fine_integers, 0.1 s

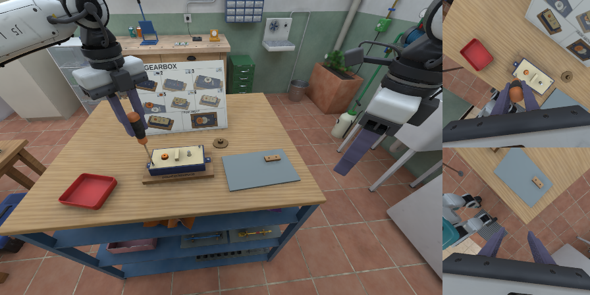R 410 -270 1090, 0 0 -100, 72 -70 0, 64. L 515 249 1082, 0 0 -100, 80 -60 0, 29. Camera 152 3 1371, 71 2 -70, 3 -100 0
40998,-27005,108970,28918,12228,-15,6423,51543,24920,108231,28043,14120,-9,2880

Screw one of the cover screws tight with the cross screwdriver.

40986,-27027,108930,28924,12212,-18,6423,51440,24918,108231,23614,20691,-1,19
